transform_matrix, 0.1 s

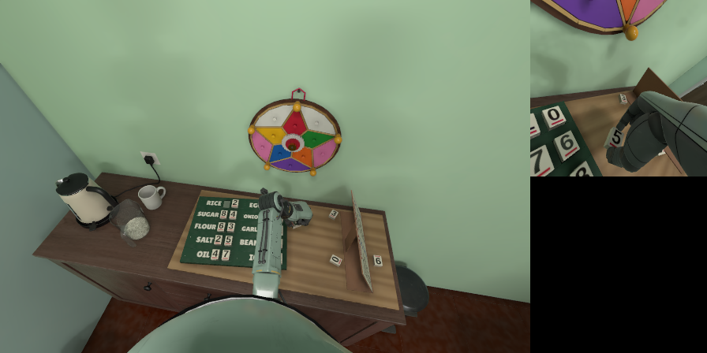R 567 -294 87, 0 -1 -100, 9 -100 1, 20, tips 19 30 148, 20 85 150, 8 53 77, -13 51 68. Base. Head -16 49. Camera 105 -22 968, 63 -19 -75, -28 -96 0
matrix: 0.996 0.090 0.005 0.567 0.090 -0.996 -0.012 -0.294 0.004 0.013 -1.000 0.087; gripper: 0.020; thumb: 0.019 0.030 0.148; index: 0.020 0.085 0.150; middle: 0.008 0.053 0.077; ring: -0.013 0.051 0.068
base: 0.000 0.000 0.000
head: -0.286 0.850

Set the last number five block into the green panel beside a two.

matrix: 0.955 0.295 0.009 0.606 0.295 -0.955 -0.002 -0.246 0.008 0.005 -1.000 0.088; gripper: 0.005; thumb: 0.020 0.041 0.146; index: 0.021 0.074 0.148; middle: 0.008 0.053 0.076
